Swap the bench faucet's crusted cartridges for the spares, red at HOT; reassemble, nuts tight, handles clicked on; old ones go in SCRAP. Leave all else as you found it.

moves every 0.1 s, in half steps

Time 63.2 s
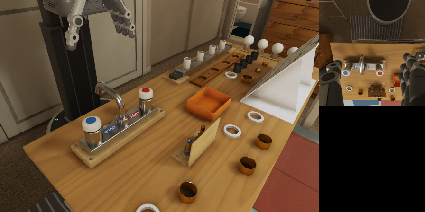C537 R458553402500600500569500573152t500408676i530590678m500590678r470590678e423436480

R500502500
Ri500503499r500503499
Ri500513494r500513494
Ri500520490r500520490
Ri500527483r500527483
Ri500521485r500521485
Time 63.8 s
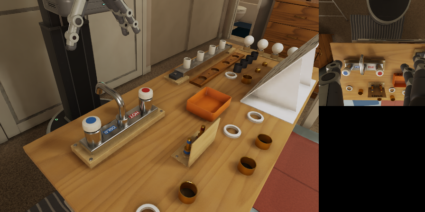C537 R459553402500600500569500573152t500407676i530614665m500590678r470614665e423436480

Ri500514489r500514489
Ri500507494r500507494
hold
Rt500501500m500499500
R501502502t500509500m500491500
R504502503t500512500m500488500
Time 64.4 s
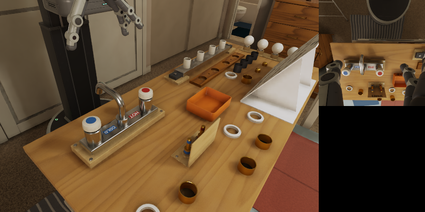C537 R459553402500600500569500573152t500410676i530624657m500587679r470624657e423436480

R505502506t500511499m500489499
R505504506t500509499m500490499
R507504505t500507500m500489500
R507506505t500507500m500488500
R505506506500498500500t500507500m500488500
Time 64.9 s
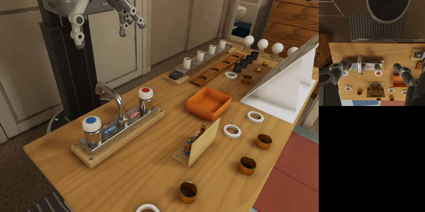C537 R460554403500600500569500573122t500424676i530625657m500570678r470625657e423436481

R505506506t500507500m500488500
R504506505t500508500m500488500
R504508505t500508499m500488500
R505508506t500509500m500488500
R507506505t500509500m500489500
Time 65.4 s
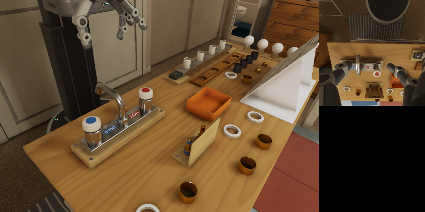C537 R462555405500600500568500573090t500436676i530625657m500549678r470625657e424436481

R506506504500498500500t500510500m500495500
R504508503t500510500m500496500
R502508504t500510500
R504508505t500510500
R504510505t500504500i500499501m500492499r500499501
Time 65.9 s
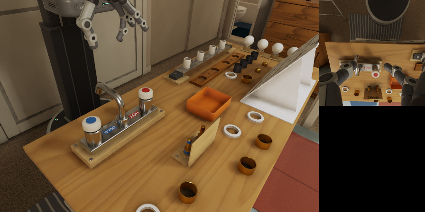C537 R463557406500600500567500574069t500449676i530625657m500542678r470625657e424436481

R504510503t500517497i500495505m500472493r500495505
R504508503t500505500i500501500m500501500r500501500
R502508504500498500500
R502510504i500502498r500502498
R504510503
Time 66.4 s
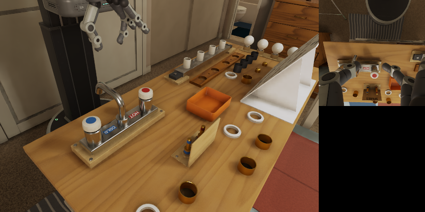C537 R464559407500600500567500575059t500457676i530624658m500540678r470624658e425437480

R504510503
R501510502i500503497r500503497
R501510502i500503497r500503497
R503510501
R503512501500498500500
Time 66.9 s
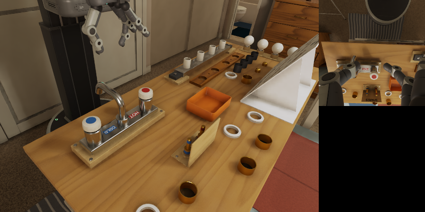C537 R464561407500600500567500575061t500456676i530622659m500541678r470622659e426437479

R501512502
R501510502
R501510502
R501510502
R500510500
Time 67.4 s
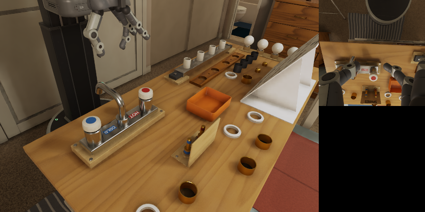C537 R465564408500600500566500575061t500456676i530622659m500541678r470622659e426438478

R500510500
R500508500
hold
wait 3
R500504500
hold
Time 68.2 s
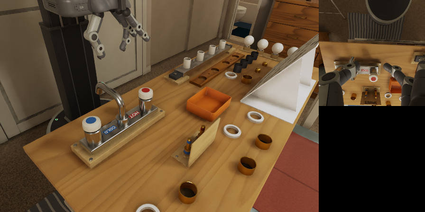C537 R465565408500600500566500575061t500456676i530622659m500541678r470622659e427438478

hold
hold
B505500500
B517500500
B533500500
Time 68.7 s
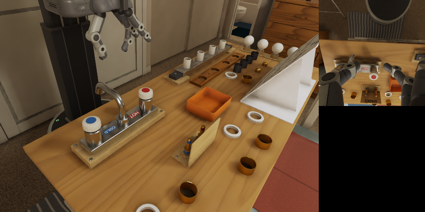C537 R468565405500600500566500575061t500456676i530622659m500541678r470622659e429438476

B545500501
B551500501
B550500501
B542500501
B530500501
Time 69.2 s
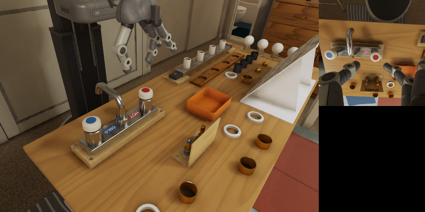C537 R488565387500600500566500575061t500456676i530622659m500541678r470622659e448438458

B514500500
hold
hold
hold
hold
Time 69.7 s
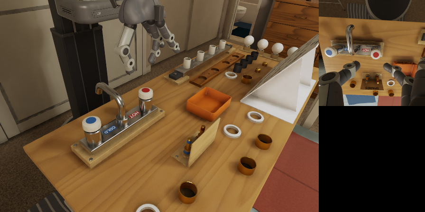C537 R489565386500600500566500575061t500456676i530622659m500541678r470622659e450438456

hold
hold
R505510506t500502500i500503498m500498500r500503498
R510522511t500508499i500500499m500489499r500500499
R511544514t500504499i500502498m500495499r500502498
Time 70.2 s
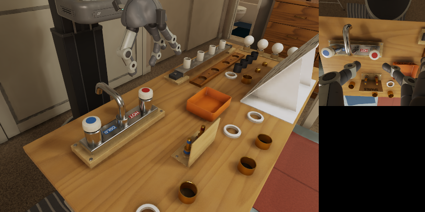C537 R490568387500600500566500575052t500460676i530622659m500536677r470622659e451439455

R510566515t500500499m500501500
R507580510t500498500m500505501
R504582505
R501568502
R499552503t500503500m500496500
